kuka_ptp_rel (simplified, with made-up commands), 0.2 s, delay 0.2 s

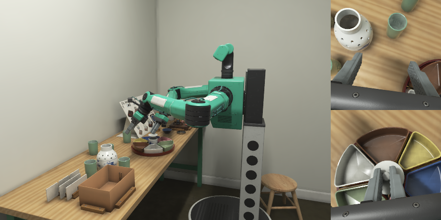R joints 84 4 -94 108 -131 68 63, 486 202 114, 41 45 -79, 74 -67 0, 13. L joints 99 86 -96 128 -116 68 54, 529 434 189, 58 7 -81, 12 -99 0, 78. Torso joints 584. Base. Camera -59 1612 559, 30 -93 -20, -95 -31 -1

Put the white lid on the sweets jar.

R: PTP_REL {A1 -0.17, A2 0.00, A3 -0.13, A4 -0.06, A5 -0.21, A6 -0.10, A7 0.03}
R: GRIP(0.0)
